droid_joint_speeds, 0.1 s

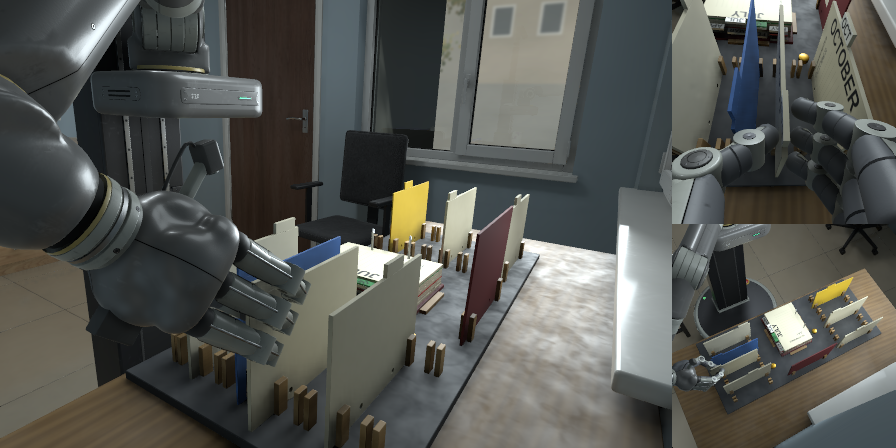R joints 33 77 -26 60 19 116 -109, 558 -287 140, 6 76 -64, 100 -4 5, 10, tips 0 -17 175, 30 15 178, 0 16 178, -30 15 178. Torso joints 886. Base. Camera 827 -574 342, -52 81 -27, 84 55 4

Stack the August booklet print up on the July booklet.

[0.00, 0.00, 0.00, 0.00, 0.00, 0.00, 0.00, 0.98, 0.000, 0.021, 0.005, 0.000, -0.031, 0.000, 0.000, -0.026, 0.000, 0.000, -0.022, 0.004, 0.000, 0.000, 0.000, 0.00]
